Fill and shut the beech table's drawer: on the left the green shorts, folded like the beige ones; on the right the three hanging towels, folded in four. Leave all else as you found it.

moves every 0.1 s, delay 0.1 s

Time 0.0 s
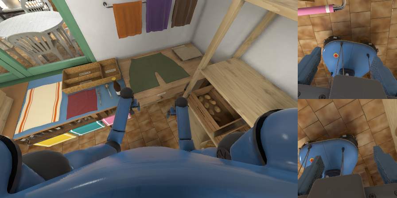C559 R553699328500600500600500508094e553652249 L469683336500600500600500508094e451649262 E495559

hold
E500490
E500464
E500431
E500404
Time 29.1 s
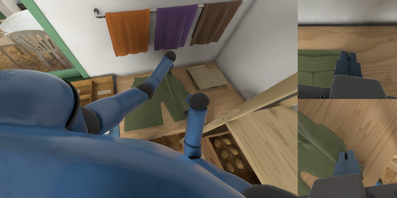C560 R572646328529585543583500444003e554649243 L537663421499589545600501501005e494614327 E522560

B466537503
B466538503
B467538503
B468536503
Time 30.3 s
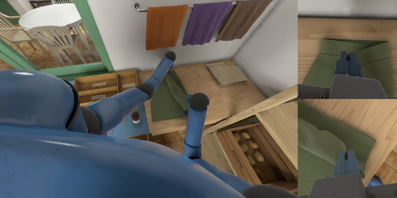C560 R573645328530585543583500444003e556649244 L538663421500589545600500501005e496614328 E522560

hold
hold
hold
hold
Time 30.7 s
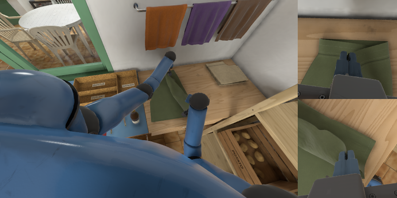C560 R573645328530585543583500444003e555649243 L537663421499589545600500501005e495614327 E522560

hold
hold
hold
hold
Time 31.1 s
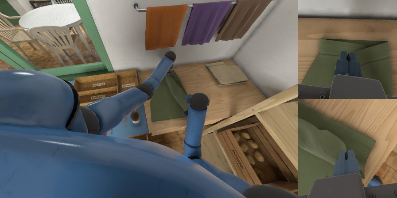C560 R573646328530585543583500444003e555649243 L537663421499589545600500501005e495614327 E522560

hold
hold
hold
R497500500500498500500
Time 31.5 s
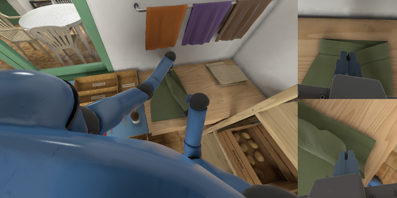C560 R573645328530585543583500444003e555649243 L537663421499589545600500501005e495614327 E522560

R494499499500497500500 L499500501
R490499498500495500500 L498500501
R486500498500493500500 L497500501
R483501499500492500500 L496500502499500500500
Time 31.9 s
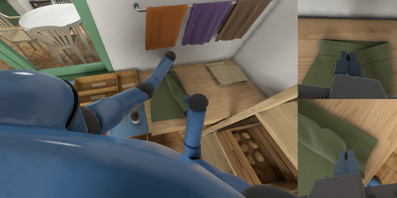C560 R570645328528585545585500447003e555650243 L537663422499589545600500501005e495614327 E522560

R482501498501491500500 L496500502
R482501498501490500500 L497500502
R482501498500490500500 L497502502499500500500
R482502498500491501500 L497501502
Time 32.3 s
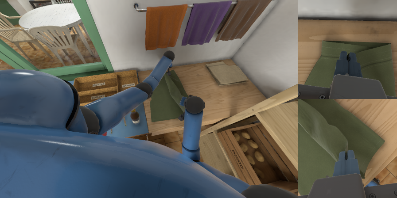C560 R562646327521585549592500461003e554650239 L535664423499590544600500501005e494613328 E522560

R483502498500490501500 L496501502
R483502498500490500500 L496501502500501500500
R483502498500491500500 L497501502
R482503498501491500500 L497501501499500500500
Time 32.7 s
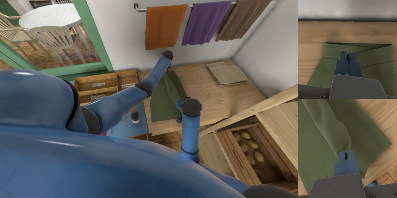C560 R554647326514585551597500474003e554650237 L534664424500590543600500500005e493613329 E522560

R483504498501490500500 L497502501
R484504497500490500500 L496502502
R484503497500490500500 L496501502
R484503498500491500500 L497501502499500500500
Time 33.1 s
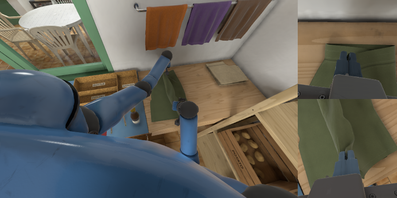C560 R547649325506584554599500488003e554651234 L532665424500591542600500500005e493612330 E522560

R484504498500491501500 L497502501
R484505497500490501500 L497502501
R484505497500490500500 L497502501500501500500
R485504497500491500500 L497501501
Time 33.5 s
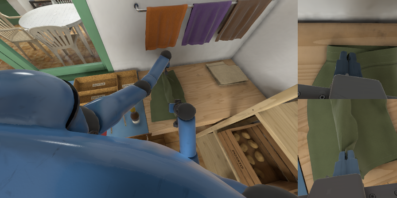C560 R541651325499584554600500501003e554651232 L531666425500591542600500500005e492612331 E522560

R485504497500490500500 L497502501499500500500
R486504497500490500500 L497502501
R486505497500490500500 L497502501
R486505497500491500500 L497503501500500500500
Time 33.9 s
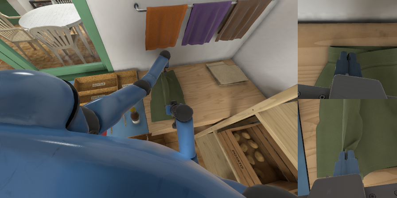C560 R533653324491584553598500517003e554651230 L530667426500591541600500499005e492611331 E522560

R486506497500491500500 L497502501
R487507497499490500500 L497502501499501500500
R487507497499490500500 L496503500
R487507497499491500500 L497503501
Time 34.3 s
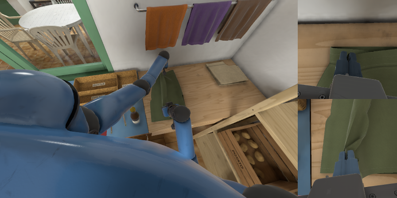C560 R528656323484584551596500530003e554651229 L529669426501592540600500498005e491611332 E522560

R486508496499490500500 L497503501
R487509496499490500500 L497502501500500500500
R488510497499491500500 L497503500
R488510497499491499500 L498504501500500500500
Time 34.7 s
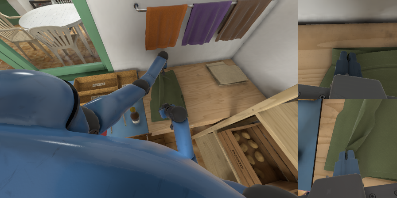C560 R522660321477585547590500545003e554651228 L527670426501592539600500497005e490611332 E522560

R488511496499490499500 L498504501
R488511496499490500500 L497503501500501500500
R488512496499490500500 L497504501
R489512495499490500500 L497504501500500500500
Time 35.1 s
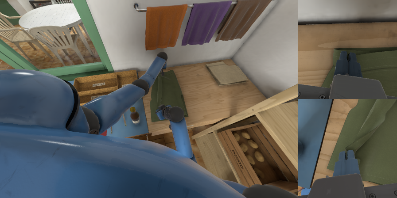C560 R516665320471586543582499557003e554651227 L526672426501592539600500496005e490611332 E522560

R489512495499491500500 L497504501499500500500
R489512495499491500500 L497504501
R489513496498490500500 L497503502
R491512496498491500500 L497503502
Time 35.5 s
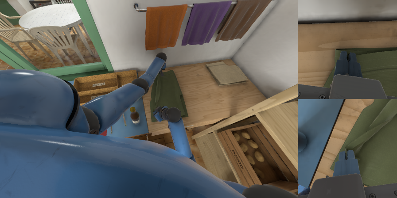C560 R512670319466586539575499567003e554651227 L525674426502593537600500496005e489611333 E522560

R492510496499493500500 L498503502
R494508496499494500500 L498502501
R496506496499496500500 L499500501501501500500
R498503497499498500500
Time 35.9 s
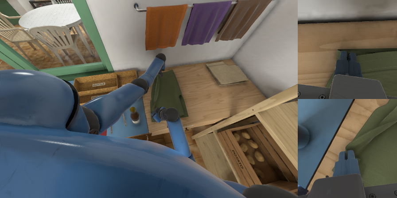C560 R508675318462586534566499575003e554651227 L524676426502593537600500496005e489611333 E522560

L500499502
R500500497498499500500
hold
hold
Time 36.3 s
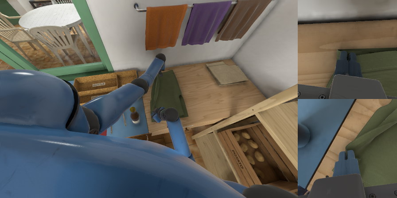C560 R508675318462586533565499576003e554651227 L524676426502593537600500495005e489611333 E522560

R501497498499502500500 L500497502
R504493499499503501500 L501496502
R506489500499505501500 L502494501
R509485501500507501500 L504493501
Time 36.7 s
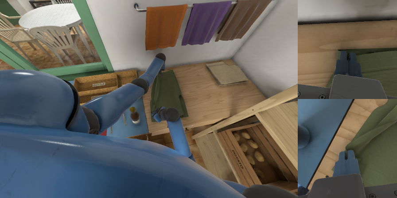C560 R509673318463586535568500574003e554651227 L524676427502593537600500495005e489611333 E522560

R512482501500509501500 L505492501501499500500
R515480502500511500500 L505491501
R516479503500511500500 L505491501502500500500
R518480503500511501500 L506491501
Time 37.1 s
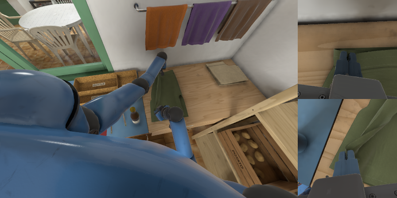C560 R515665320467585541577499563003e554651227 L526672427502593538600500495005e490610333 E522560

R519481504501511501500 L506492501
R519482505501511501500 L507492501501500500500
R520482505501511501500 L507492500
R521483504501511501500 L507492500501499500500
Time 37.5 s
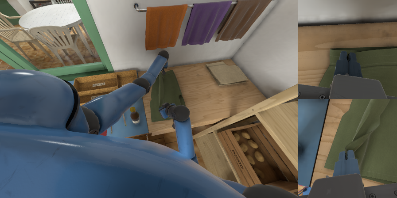C560 R523657322473584547587500550003e554651228 L529669427502592539600500495005e491610333 E522560

R521485504501511500500 L507492500501499500500
R521486505501511500500 L508493500501500500500
R522487505501511501500 L508494500
R523488505502511500500 L508494499501500500500
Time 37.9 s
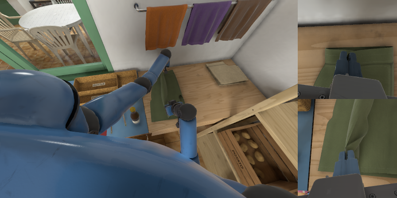C560 R532651324480583552594500535003e554651231 L533666427502591540600500495005e493608333 E522560

R525489506502511500500 L508494499
R526489506503510500500 L509494500501501500500
R527489506503510500500 L509493500
R528489506503510500500 L510493500501501500500
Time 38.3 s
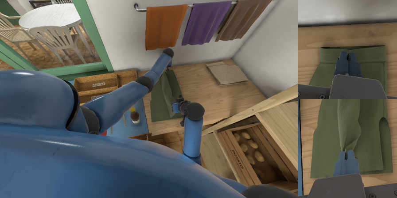C560 R543646326488581558598500520003e555651232 L536663427502591542600500494005e495606333 E522560

R529490506503510500500 L510494500
R530491506502510500500 L511495500501500499500
R532491507502510500500 L512495500502500499500
R533491507503511500500 L512495499501501500500
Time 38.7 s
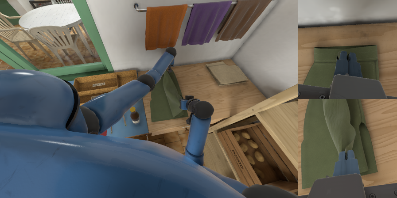C560 R557642329497578562600500505003e556651234 L541661427503590543600500494005e497604334 E522560

R533492507503511500500 L511495500501501500500
R533493506503510500500 L512494500
R532494506502509500500 L511495500501500500500
R528495505502508499500 L510496500
